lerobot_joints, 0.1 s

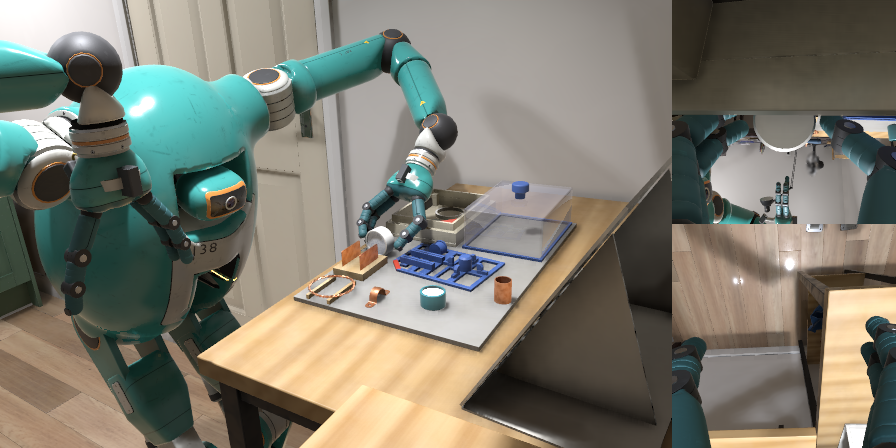R joints -3 114 47 133 -60 89 147, 311 -295 161, 0 0 -100, 0 100 0, 126, tips 0 -75 146, 12 74 147, -12 74 147. L joints 99 96 -96 123 -36 44 4, 366 180 37, -12 -73 -67, 99 -17 0, 59, tips 0 39 145, 12 -38 147, -12 -38 146. Torso joints 416. Base. Camera 878 -652 437, -56 75 -35, 82 57 -8
{"right_j1.pos": -2.6, "right_j2.pos": 113.9, "right_j3.pos": 47.4, "right_j4.pos": 132.9, "right_j5.pos": -60.4, "right_j6.pos": 89.1, "right_j7.pos": 146.6, "right_grip.pos": 100, "right_thumb_x.pos": 0.0, "right_thumb_y.pos": -74.9, "right_thumb_z.pos": 145.6, "right_index_x.pos": 11.5, "right_index_y.pos": 73.6, "right_index_z.pos": 146.7, "right_middle_x.pos": -11.5, "right_middle_y.pos": 73.6, "right_middle_z.pos": 146.7, "left_j1.pos": 98.6, "left_j2.pos": 96.3, "left_j3.pos": -96.3, "left_j4.pos": 123.1, "left_j5.pos": -35.8, "left_j6.pos": 44.4, "left_j7.pos": 3.5, "left_grip.pos": 47, "left_thumb_x.pos": 0.0, "left_thumb_y.pos": 38.7, "left_thumb_z.pos": 145.1, "left_index_x.pos": 11.5, "left_index_y.pos": -37.5, "left_index_z.pos": 146.6, "left_middle_x.pos": -11.5, "left_middle_y.pos": -37.6, "left_middle_z.pos": 146.5, "t1.pos": 415.8, "forward.pos": 0.0, "left.pos": 0.0, "turn_left.pos": 0.0}

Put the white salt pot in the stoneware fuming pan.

{"right_j1.pos": -2.6, "right_j2.pos": 113.9, "right_j3.pos": 47.4, "right_j4.pos": 132.9, "right_j5.pos": -60.4, "right_j6.pos": 89.1, "right_j7.pos": 146.5, "right_grip.pos": 100, "right_thumb_x.pos": 0.0, "right_thumb_y.pos": -74.9, "right_thumb_z.pos": 145.6, "right_index_x.pos": 11.5, "right_index_y.pos": 73.6, "right_index_z.pos": 146.8, "right_middle_x.pos": -11.5, "right_middle_y.pos": 73.6, "right_middle_z.pos": 146.8, "left_j1.pos": 104.7, "left_j2.pos": 95.8, "left_j3.pos": -97.7, "left_j4.pos": 127.0, "left_j5.pos": -49.3, "left_j6.pos": 44.7, "left_j7.pos": 19.8, "left_grip.pos": 47, "left_thumb_x.pos": 0.0, "left_thumb_y.pos": 39.0, "left_thumb_z.pos": 145.1, "left_index_x.pos": 11.5, "left_index_y.pos": -38.4, "left_index_z.pos": 146.6, "left_middle_x.pos": -11.5, "left_middle_y.pos": -38.4, "left_middle_z.pos": 146.5, "t1.pos": 415.8, "forward.pos": 0.0, "left.pos": 0.0, "turn_left.pos": 0.0}
